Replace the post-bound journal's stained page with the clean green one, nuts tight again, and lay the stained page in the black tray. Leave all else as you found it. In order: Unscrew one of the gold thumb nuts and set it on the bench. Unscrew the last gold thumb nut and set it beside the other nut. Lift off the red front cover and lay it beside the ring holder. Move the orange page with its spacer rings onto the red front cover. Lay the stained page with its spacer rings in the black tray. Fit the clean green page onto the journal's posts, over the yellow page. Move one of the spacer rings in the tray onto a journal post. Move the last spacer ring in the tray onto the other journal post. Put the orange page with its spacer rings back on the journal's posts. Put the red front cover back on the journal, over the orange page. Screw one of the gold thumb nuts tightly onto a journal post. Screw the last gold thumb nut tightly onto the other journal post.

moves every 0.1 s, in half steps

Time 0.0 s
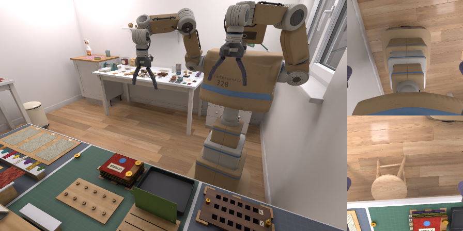C528 R463567463500600500587500451126t500426646i500574647e517492481 L558547420500600500413500549126t500575646i500426647e619487443

R504496501 L504498501
R504494501 L504494501
R503486503e496492499 L504486501e500490500
R503476503e494482497 L504476501e503476497
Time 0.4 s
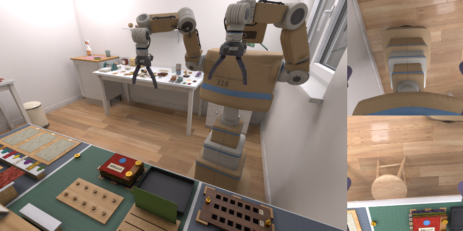C528 R463566463500600500587500451126t500426646i500574647e517491481 L558546420500600500413500549126t500575646i500426647e619486444

R504466501e494472497 L504468501e503468497
R504458501e494466500 L504460501e500464500
R501450501e493460504 L503450503e499462501
R501444501e492458506 L503444503e497460503
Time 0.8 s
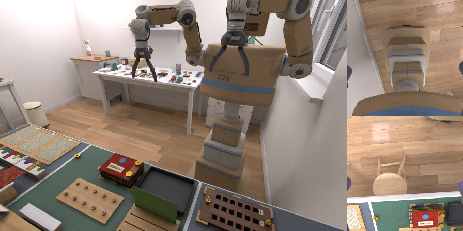C528 R463557463500600500587500451126t500426646i500574647e517483482 L558537420500600500413500549126t500575646i500426647e620478444

R504452501e494460503 L504452501e497462500
R504458501e496462499 L503458500e497462497
R503454500e494462500 L503456500e497460497
R503454500e496460502 L504456501e499460499
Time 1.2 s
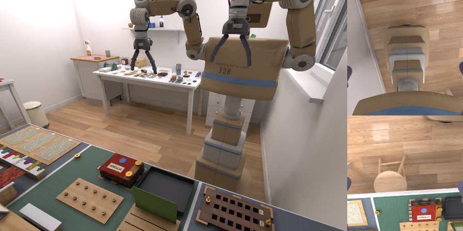C528 R463547463500600500587500451126t500426646i500574647e517474482 L558527420500600500413500549126t500575646i500426647e621468445

R504456501e497460500 L504458501e499460499
R503458503e496462499 L504458501e497462497
R503454503e494460500 L504454501e497460497
R504454501e494460500 L504456501e497460497
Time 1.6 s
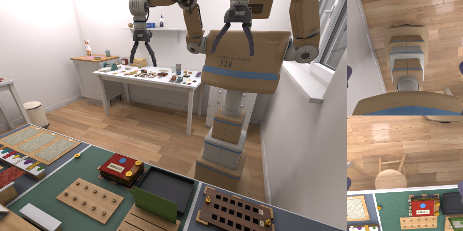C528 R463537464500600500587500451126t500426646i500574647e517465483 L558516420500600500413500549126t500575646i500426647e621459445

R504454501e494460500 L504456501e497460497
R503454500e494462500 L503456500e496462499
R504458501e494462497 L504458501e497462497
R504456501e496462499 L504456501e497462497
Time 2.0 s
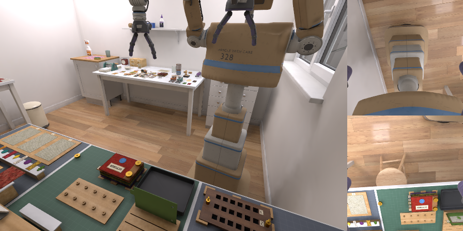C528 R463528463500600500587500451126t500426646i500574647e516456483 L558507420500600500413500549126t500575646i500426647e621450445

R504456501e496462499 L504456501e497462497
R504458501e494462500 L504458501e497462497
R504460501e496464499 L504460501e496464496
R503456503e494464500 L504458501e496464496
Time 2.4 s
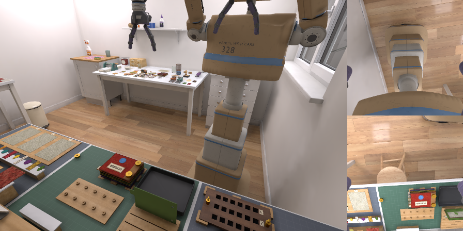C528 R463519463500600500587500451126t500426646i500574647e516447483 L558499420500600500413500549126t500575646i500426647e622440445

R503458503e494464497 L504460501e497464497
R504462501e496464496 L504462501e497462497
R504470501e497468492 L504472501e497464494
R504480501e496482493 L504482501e497476494
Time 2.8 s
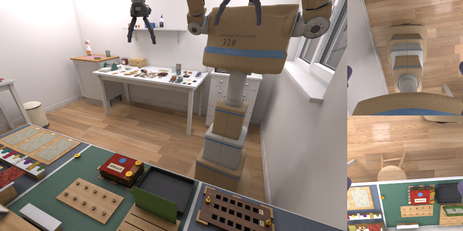C528 R463512463500600500587500451126t500426646i500574647e516439482 L558492420500600500413500549126t500575646i500426647e622432444

L504490501
hold
hold
R503494503
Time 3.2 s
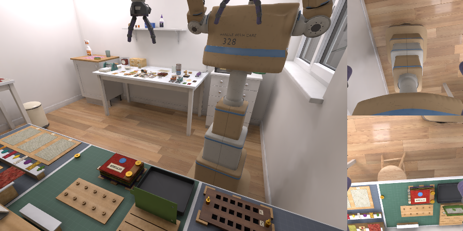C528 R463512463500600500587500451126t500426646i500574647e516438481 L558491420500600500413500549126t500575646i500426647e622430444

hold
R503496506501500501500t500505500i500494500 L504500501t500495500i500506500
R499496521510502504500t500512500i500488500 L504514498504498504500t500488500i500512500
R492494541523504505500e500502497 L504534493510494510500t500488500i500512500
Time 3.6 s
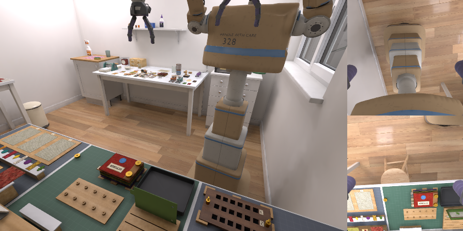C528 R462511466499600503587502450120t500431646i500568647e517438481 L558493420499600501413499549121t500569646i500432647e623430443

R481492562537506507500t500510499i500490499e495508490 L505558486517490514500t500490500i500511500
R473490579548508510500t500507500i500489500e492526476 L505576483523486513500t500493500i500504500
R466480592561510513500t500506500i500489500 L505590480527482515500t500495500i500504500e522538397
R462468602573512516500t500505500i500490500 L505600480529476516500t500498501i500506501
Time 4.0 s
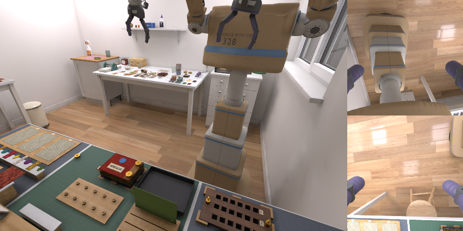C528 R455508486493590543582530451093t500443646i500553647e516443476 L558512416487597520408480535099t500557646i500442647e627434426

R465450602581514518500t500506500i500496500 L506604479529472513500t500486502i500532499
R472438592583516520500t500507500i500497500 L505602480527470512500t500499500i500502500
R479428579586518523500t500501501i500491500 L504602481527468509500t500489499i500516499
R485422566589520525500t500517500i500467495 L505604480527466506500t500506498i500485499e516594419
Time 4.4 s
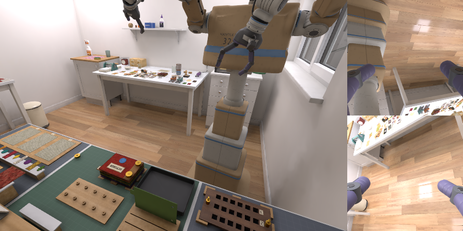C528 R448494505493548588570565471080t500449647i500545647e514459465 L558535412474590536405469508076t500549647i500457648e632449405

R493422548589520528500t500502500i500500499 L505606480526462502500
R498430531587522530500t500501499i500508500 L505606480524462498500
R503442517585522532500 L504600481523462496500e506602456
R509456508585520535500 L502602483521460492500e502604466
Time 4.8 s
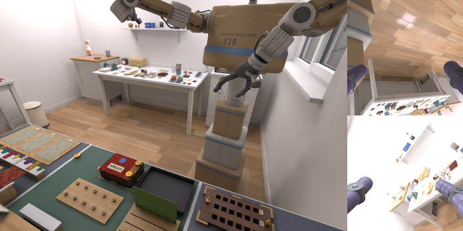C528 R448480511503494600554584504076t500452646i500545646e507486459 L558556408466584543406472479094t500556646i500445647e634470392

R513472501583518540500 L502604483521460487500
R514486500584514542500e453626544 L502602483521460484500
R517498499581508545500 L502592483516464482500
R518504498578500548500 L501580487514468483500
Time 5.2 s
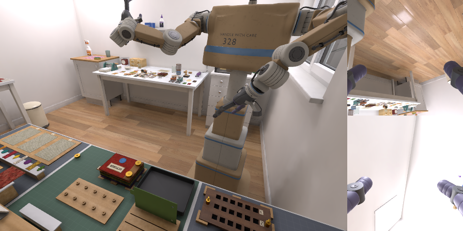C528 R451475509526438574526578557079t500452646i500548646e499514467 L557581403463581545416491447095t500556646i500445647e632490389

R523506496580492550500 L501566490511474485500
R525504493577484547500 L501544493507484490500
R529502486574474544500e480568577 L504520496503492494500
R532500478571466541500
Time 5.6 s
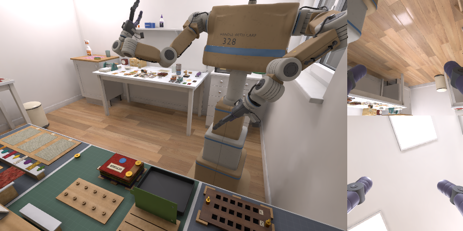C528 R457476505544418536493537593079t500452646i500548646e494534485 L557589402464582545422500438095t500556646i500445647e628499391

R534498469571458539500
R535496462569454532500
R539498455570450527500
R543500448569446526500
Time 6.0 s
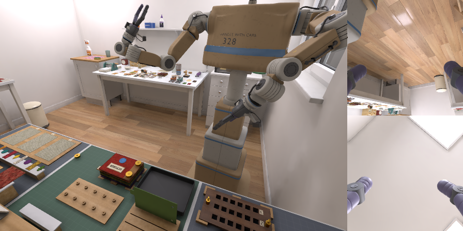C528 R463477497554417513460488591079t500452646i500548646e492544503 L557589402464582545422500438095t500556646i500445647e628499391

R549502442567444522500
R556506437567444519500
R564508437567444519500
R569510438564444519500
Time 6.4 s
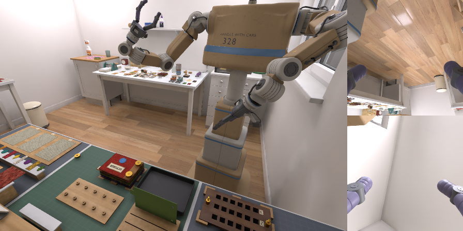C528 R475479482564423498433443548079t500452646i500548646e489546518 L557589402464582545422500438095t500556646i500445647e628499391

R576512442564444519500
R584514445567442522500
R588512453565444527500
R589508463565444530500
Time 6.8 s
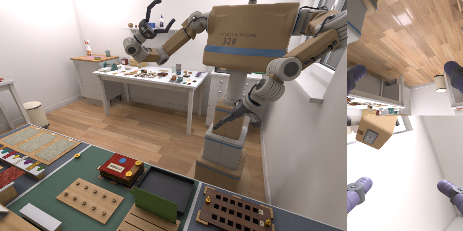C528 R494483469579439495439424476079t500452646i500548646e481539528 L557589402464582545422500438095t500556646i500445647e628499391

R587506477563448535500
R587502486564452540500
R576500497564462546500
R568500506566470553500
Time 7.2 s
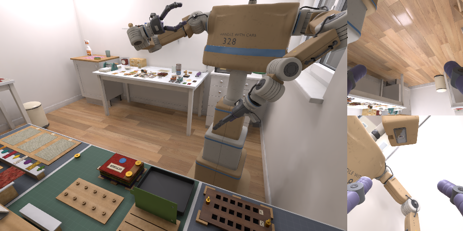C528 R510486466592461500472434430079t500452646i500548646e470521531 L557589401464582545422500438095t500556646i500445647e628499391

R551504512564484554500
R533508514558498552500e478388526
R520520511556512552500e490400529
R510538504553522552500e496416519
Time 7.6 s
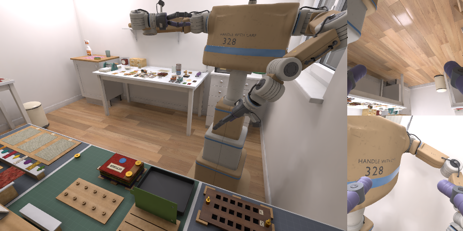C528 R518492467600502493494474404079t500452646i500548646e465498537 L557589402464582545422500438095t500556646i500445647e628499391

R503560497550530552500
R494588492547534549500
R488606489543532545500
R487610491537528543500
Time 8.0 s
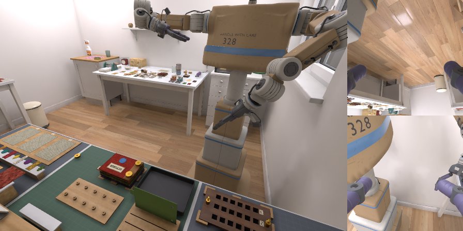C528 R515513465589539477474502403079t500452646i500548646e465489540 L557589402464582545422500438095t500556646i500445647e628499391

R486612495531524540500
R483614501528522537500
R482614508527520536500
R481612515525516537500
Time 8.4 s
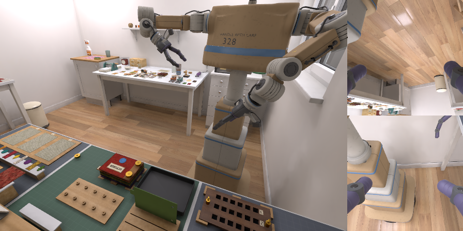C528 R510537465574563476459513410079t500452646i500548646e465491539 L557589402464582545422500438095t500556646i500445647e628499391

R478610521523512537500e499506483
R477608528520510538500
R476606535520510540500
R477604542520506540500
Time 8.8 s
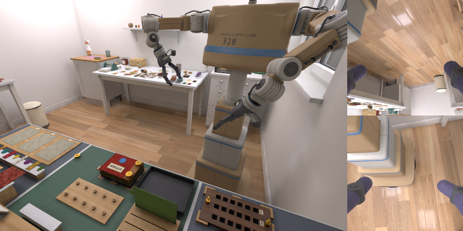C528 R503565472548586484447514416079t500452646i500548646e465494537 L557589402464582545422500438095t500556646i500445647e628499391

R476600549517502540500
R475600556516500545500
R474592560513498545500
R475580562510494542500
